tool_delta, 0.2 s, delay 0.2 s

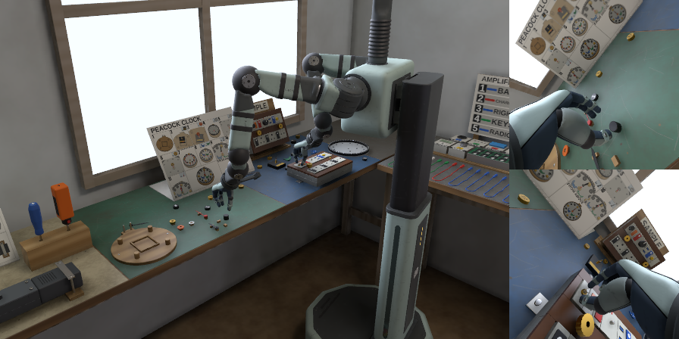R 174 733 1749, -6 100 6, -68 -9 73, 8, tips 13 25 104, 13 54 106, 5 37 62, -8 34 55. L -121 746 1398, 0 100 0, 67 0 -74, 32, tips 13 -17 105, 20 -62 106, 5 -62 105, -8 -34 55. Base. Camera 800, -1 40 92, 100 2 0

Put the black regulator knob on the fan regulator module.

R500502467500500500501t500500500i500500500m500500499r500500500 L500500500500500500499t499500500i500500500m500500500r500500500 B500500500
